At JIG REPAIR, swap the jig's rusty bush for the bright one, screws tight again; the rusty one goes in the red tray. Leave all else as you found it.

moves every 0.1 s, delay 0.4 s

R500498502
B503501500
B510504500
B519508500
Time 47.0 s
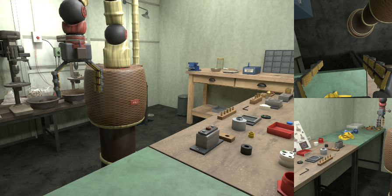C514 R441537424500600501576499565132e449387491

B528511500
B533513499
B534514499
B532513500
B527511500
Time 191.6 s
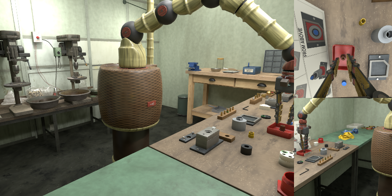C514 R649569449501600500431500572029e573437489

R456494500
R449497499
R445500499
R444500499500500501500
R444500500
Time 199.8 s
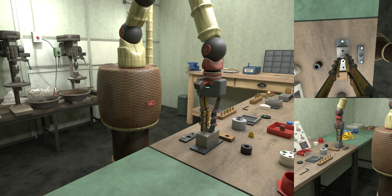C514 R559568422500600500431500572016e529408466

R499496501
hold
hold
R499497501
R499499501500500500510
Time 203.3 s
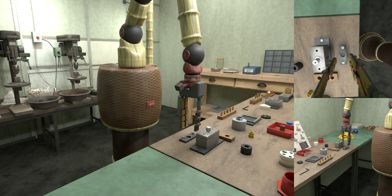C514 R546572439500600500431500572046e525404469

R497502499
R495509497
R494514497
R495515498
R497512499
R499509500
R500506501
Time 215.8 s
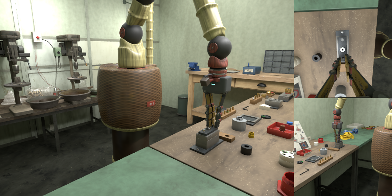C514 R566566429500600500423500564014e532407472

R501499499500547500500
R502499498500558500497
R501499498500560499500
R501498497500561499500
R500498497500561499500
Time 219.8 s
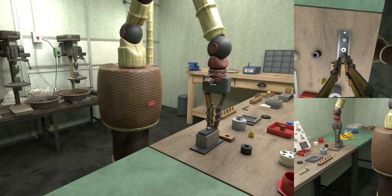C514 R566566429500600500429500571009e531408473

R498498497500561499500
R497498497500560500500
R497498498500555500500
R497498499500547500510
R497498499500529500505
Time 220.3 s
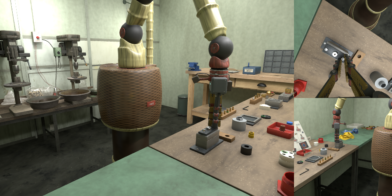C514 R566566428500600500532500595009e531408472

R498498500499508500500
R500498501499479500500
R501498502500454500500
R501498502500441500500
R501498503500439500500
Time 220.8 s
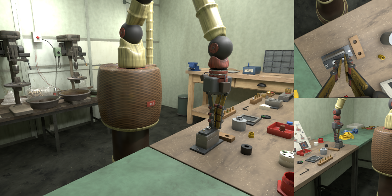C514 R565566427500600501594500535009e531409471

R500498504500440500500
R500499504500440500500
R499499504500439500500
R498498504499439500500
R497498503499440500500
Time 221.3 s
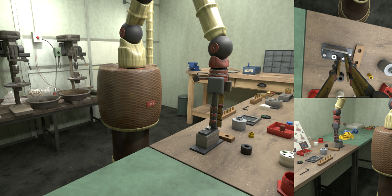C514 R566566428500600500533500594014e531408472

R497498503500441500493
R496499502500445501500
R496499501499452500500
R497499501500470500500
R498498501500492500500
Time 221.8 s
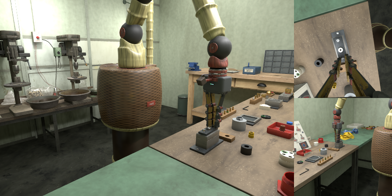C514 R566566429500600500430500572014e531408473

R500498500500522500500
R501498499500547500500
R502498499500558499500
R501498498500560499497
R501498497500561499497
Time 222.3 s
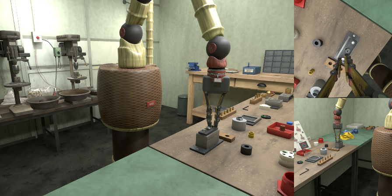C514 R565566430500600500403500524009e530408473

R500498497500561500500
R499498497500560499500
R499498497500560499500
R498498497500561499500
R497498497500560499500
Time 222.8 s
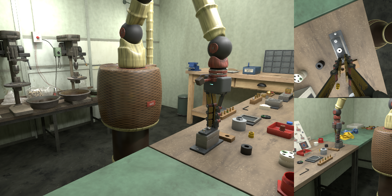C514 R566566429500600500467500594009e531408473

R497498498500555499500
R497498498500547500505
R498498499500529500500
R499497500500508500500
R500497500500478500500
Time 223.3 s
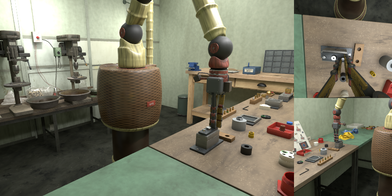C514 R566566427500600500570500571009e530409472

R501497501500453500500
R501498503500442500500
R500499504500440500500
R500499504500440500500
R500499504500440500500
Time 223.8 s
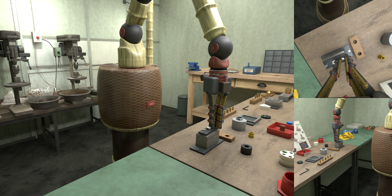C514 R566566426499600500584500554014e530409472

R499499504500439500500
R498499504499439500500
R497498504499440500500
R496498503500441500493
R496498502500444500500
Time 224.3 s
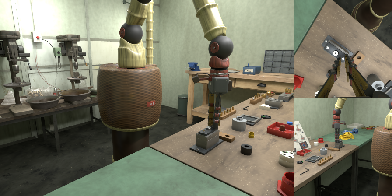C514 R567566428500600500501500600014e531409473

R497499501500451500500
R498498501500470500500
R498498500500489500500
R499498500
R499498500500500500496
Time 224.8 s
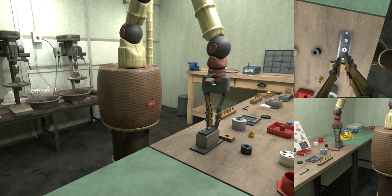C514 R565566430500600500408500539012e530408474

hold
hold
R500498500500525500500
R501498499500550500500
R502498498500560499500
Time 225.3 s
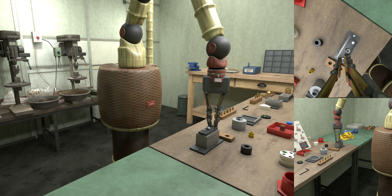C514 R565566430500600500402500521009e530408474

R501498498500560499500
R501498497500560499500
R500498497500560500500
R499498497500560500500
R498498497500560499500
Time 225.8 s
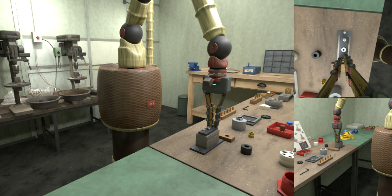C514 R566566429500600500438500579009e530409474

R498498497500560499500
R497498497500560499500
R497498498500555500500
R497498499500547500510
R497498499500530500505
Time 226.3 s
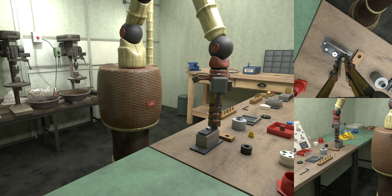C514 R566566428500600500532500595009e530409473

R498498500500509500500
R500498501499478500500
R501499502499453500500
R501499503500442500500
R501498504500440500500
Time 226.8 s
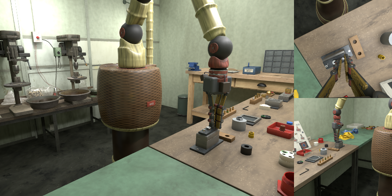C514 R565566427500600500594500535010e530409472

R500498504500439500500
R499498504500439500500
R499499504500440501500
R498499503499440500500
R498499503499440500500
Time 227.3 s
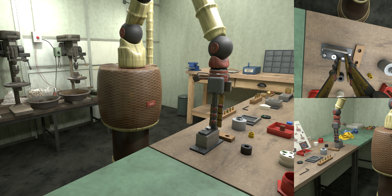C514 R566566427500600500544500590014e530409473

R496498503500440500493
R496498502500444500500
R497498501500453500500
R498498501500471500500
R499499501500492500500
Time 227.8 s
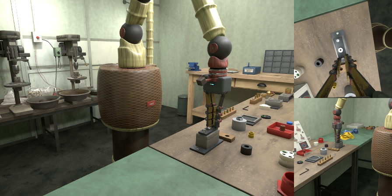C514 R566566429500600500430500572014e530409474

R500499500500522500500
R501499499500546500500
R502499498500558500496
R501498498500560499500
R501498497500560499500
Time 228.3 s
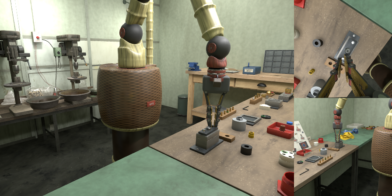C514 R565566430500600500403500524010e529408474

R500498497500561499500
R499498497500561500500
R498498497500560499500
R498498497500560499500
R497498497500560500500
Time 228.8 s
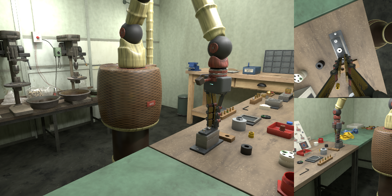C514 R566566429500600500478500597009e530409474

R497498498500555500500
R497498499500547499510
R497498499500529500505
R498498500500508500500
R500498501499478500500
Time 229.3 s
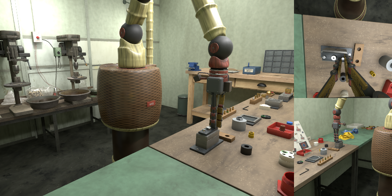C514 R566566427500600500570500571009e530410473

R501499502499454500500
R501499503500442500500
R501499503500440500500
R500498503500439500500
R499498504500439501500
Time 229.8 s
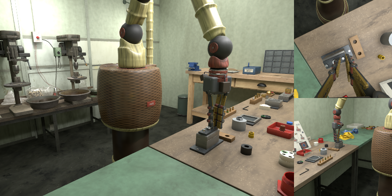C514 R566566427500600500589500546019e529410473

R499499504499440501500
R499499504499440500500
R498498504500440500500
R496498503500440500493
R496498502500444500500
